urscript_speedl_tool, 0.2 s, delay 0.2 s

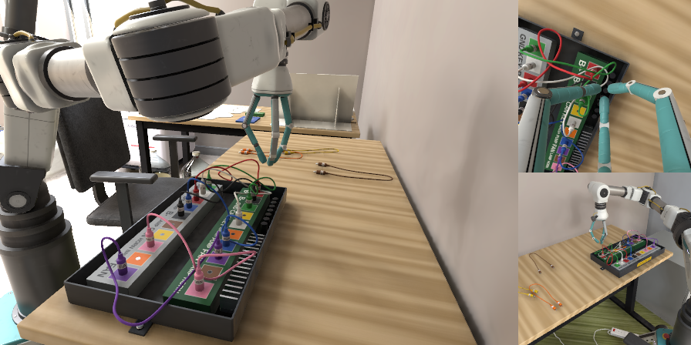R 28 222 661, 0 100 0, 93 0 -37, 12, tips 0 -13 198, 11 6 198, -11 6 198. Base. Camera 346, 1 36 93, 100 -2 0

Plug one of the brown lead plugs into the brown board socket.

speedl(in_tool([0.270, -0.041, 0.027, 0.00, 0.02, 1.46]), a=5)
rq_move(242)
set_thumb([0.000, -0.002, 0.006])
set_index([0.002, 0.004, 0.005])
set_middle([-0.006, 0.004, 0.005])
set_base([0.000, 0.000, 0.00])
